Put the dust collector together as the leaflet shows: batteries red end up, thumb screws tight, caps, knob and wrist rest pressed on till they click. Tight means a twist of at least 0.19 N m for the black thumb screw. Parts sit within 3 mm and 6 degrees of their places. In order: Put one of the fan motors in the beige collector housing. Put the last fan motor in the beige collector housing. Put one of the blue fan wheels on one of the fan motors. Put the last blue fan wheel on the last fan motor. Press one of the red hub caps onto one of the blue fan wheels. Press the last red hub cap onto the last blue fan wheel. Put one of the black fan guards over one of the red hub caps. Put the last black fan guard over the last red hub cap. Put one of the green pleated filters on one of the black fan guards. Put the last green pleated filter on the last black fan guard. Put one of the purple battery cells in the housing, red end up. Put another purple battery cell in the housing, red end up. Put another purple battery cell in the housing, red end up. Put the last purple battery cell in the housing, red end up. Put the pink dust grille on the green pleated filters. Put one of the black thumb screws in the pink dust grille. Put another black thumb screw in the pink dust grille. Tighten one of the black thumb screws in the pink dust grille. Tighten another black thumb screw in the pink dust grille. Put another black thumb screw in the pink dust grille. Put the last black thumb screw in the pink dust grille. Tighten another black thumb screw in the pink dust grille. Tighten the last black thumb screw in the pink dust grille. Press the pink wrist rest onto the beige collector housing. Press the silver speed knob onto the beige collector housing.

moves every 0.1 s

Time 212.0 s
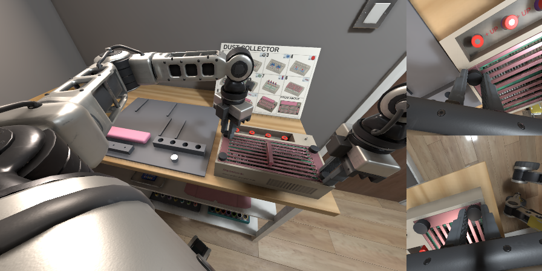C543 R576579296500600500458500409023e600495234 L518579336500600500546500411023e447530340 E537544

R500500500500552500500 L500500500500553500500e500498500
R500500500500533500500 L500500500500534500500
hold
hold
R500500500500500500500
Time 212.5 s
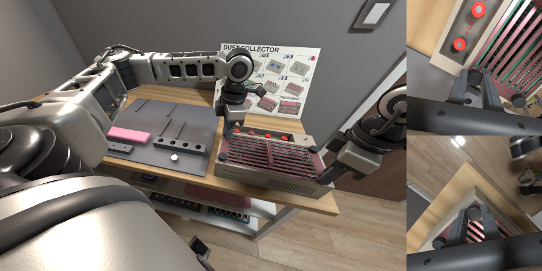C543 R576579296500600500427500432023e597492235 L518579336500600500507500400023e447529340 E537544

R500500500500496500510 L500500500500496500510
R500500500500477500508 L500500500500477500508
R500500500500457500500 L500500500500456500500
R500500500500447500500 L500500500500445500500
R500500500500445500500e505508499 L500500500500443500500e500497500
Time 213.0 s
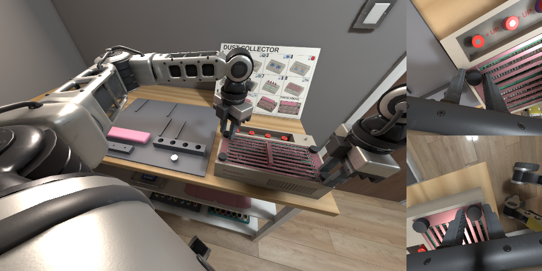C543 R576579296500600500480500402031e600496234 L518579336500600500565500424031e447530340 E537544

R500500500500444500500 L500500500500443500500
R500500500500444500500 L500500500500443500500
R501500500500445500500 L500500500500443500500
R501500500500445500500 L500500500500443500500
R500500500500444500500 L500500500500443500500e501498501
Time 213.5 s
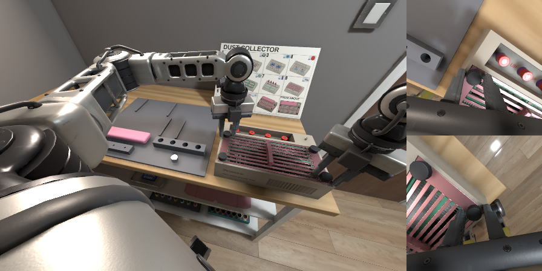C543 R576579296500600500573500432031e604501233 L518579336500600500598500518031e446530340 E537544

R500500500500444500500 L500500500500443500500
R500500500500444500500 L500500500500443500500
R500500500500445500500 L500500500500443500500e501499501
R500500500500445500500 L500500500500443500500
R500500500500444500500 L500500500500443500500
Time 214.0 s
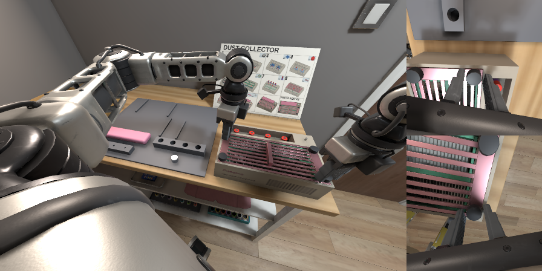C543 R576579296500600500597500526031e606506233 L518579336500600500534499594031e446529340 E537544

R500501500500444500500 L500500500499443500500e501498501
R499501500500445500500 L500500500499443500500
R500500500500445500500 L500500500500442500500
R500500500499444500500e501505499 L500500500500442500500
R500500500500444500500e499501501 L500500500500443500500e500498500
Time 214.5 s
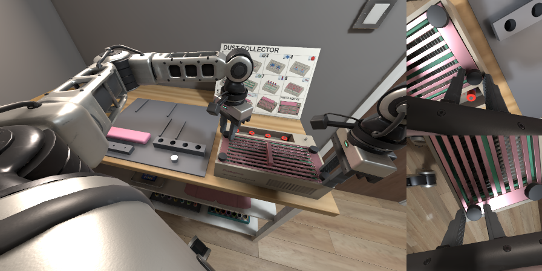C543 R576579296501600500528500596031e607510233 L518579336500600500435500576031e446529340 E537544

R500500500500444500500 L500500500500443500500
R500499500500444501500 L500499500500443500500
R500500500499445501500 L500500500500443500500
R500500500500445500500e501506501 L500500500500443500500e500497500
R500500500500444500500 L500500500500443500500
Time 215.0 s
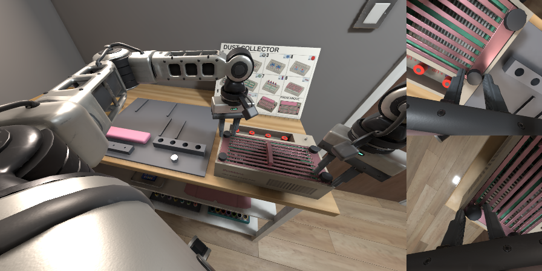C543 R576579296500600500433500574031e608513232 L518579336500600500402500482031e447528340 E537544

R500500500500444500500 L500500500500443500500
R500501500500445500500 L500500500500443500500
R500500500500445500500e501505500 L500500500500443500500e500498500
R500500500500448500500 L500500500500447500500
R500500500500467500500 L500500500500466500500
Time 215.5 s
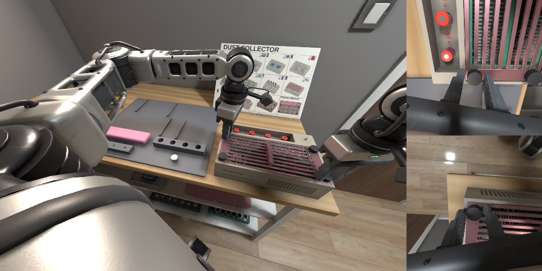C543 R576579296500600500401500488031e609516232 L518579336500600500461500408031e447528340 E537544

R500500500500487500500 L500500500500487500500
hold
hold
R500500500500523500486 L500500500500524500486
R500500500500546500500e498493501 L500500500500547500500
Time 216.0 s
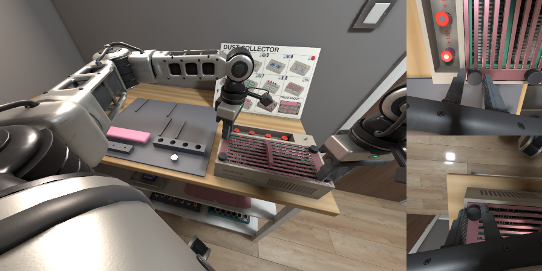C543 R576579296500600500400500504023e609516232 L518579336500600500445500416023e447528340 E537544

R500500500500555500500 L500500500500556500500
R500500500500555500500 L500500500500557500500e499499500
R500500500500556500492 L500500500500557500500
R500500500500556500500 L500500500500557500492
R500500500500556500500 L500500500500557500500
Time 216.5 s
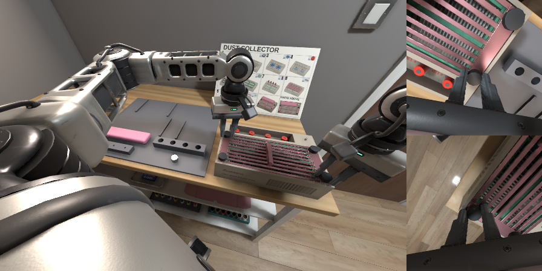C543 R576579296500600500451499587023e609513232 L518579336500600500400500505023e447529340 E537544

R500500500500556500500e498493500 L500500500500557500500e499499501
R500500500500556500500 L500500500500557500500
R500500500500556500500 L500500500500557500500
R500500500499555500500 L500500500500557500500
R500500500499555500500e497492501 L500500500500557500500e500499500
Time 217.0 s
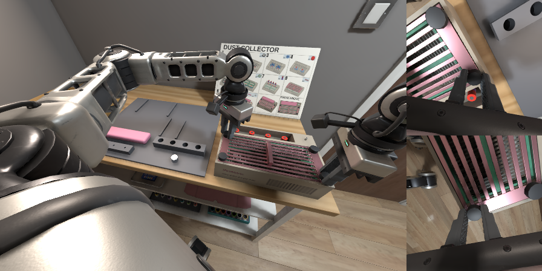C543 R576579296500600500549500587023e608511232 L518579336500600500454500589023e446529340 E537544

R500500500500556500500 L500500500500557500500
R500500500500556500500 L500500500500558500500
R500500500499556500500 L500500500500558500500
R500500500500556500500e496491502 L500500500500557500500e501498500
R500500500500556500500 L500500500500557500500
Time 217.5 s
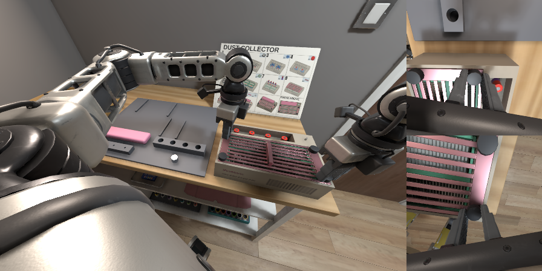C543 R576579296500600500600500504023e606507233 L518579336500600500554500584023e446529340 E537544

R500500500500555500500 L500500500500557500500
R500500500500555500500 L500500500500557500500
R500500500500556500500e494489501 L500500500500557500500
R500500500500556500500 L500500500500557500500e501498500
R500500500500556500500 L500500500500557500500
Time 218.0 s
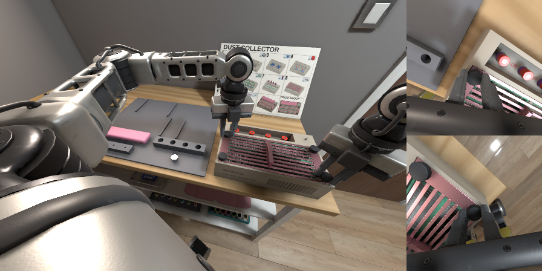C543 R576579296500600500556500417023e604501233 L518579336500600500600500496023e446529340 E537544

R500500500500556500500 L500500500500557500500
R500500500500555500500 L500500500501557500500
R500500500500555500500 L500500500501557500500e501498500
R500500500500556500500 L500500500500557500500
R500500500500556500500 L500500500500557501500
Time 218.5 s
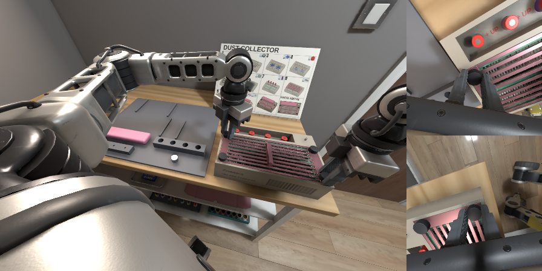C543 R576579296500600500458500409023e601496234 L518579336500600500547500412023e446529340 E537544

R500500500500552500500 L500500500500554500500
R500500500500533500500 L500500500500534500500
L500500500500513500500
R500500500500502500500
hold
hold
